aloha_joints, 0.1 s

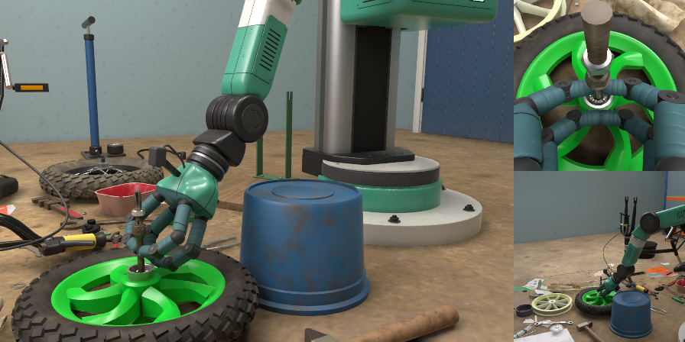R joints 70 101 56 4 -20 85, 293 -654 89, 21 -64 -74, -94 -34 3, 3, tips 18 -11 130, 18 9 130, -18 6 129, -18 -5 129. Torso joints 361. Camera 907 -791 330, -88 44 -18, 45 90 0
[1.219, 1.763, 0.983, 0.073, -0.344, 1.487, 0.03, 0.018, -0.011, 0.130, 0.018, 0.009, 0.130, -0.018, 0.006, 0.129, -0.018, -0.005, 0.129, 0.361]

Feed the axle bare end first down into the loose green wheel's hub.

[1.219, 1.782, 0.955, 0.074, -0.337, 1.486, 0.00, 0.018, 0.000, 0.123, 0.018, -0.009, 0.119, -0.018, -0.010, 0.119, -0.018, 0.011, 0.118, 0.361]
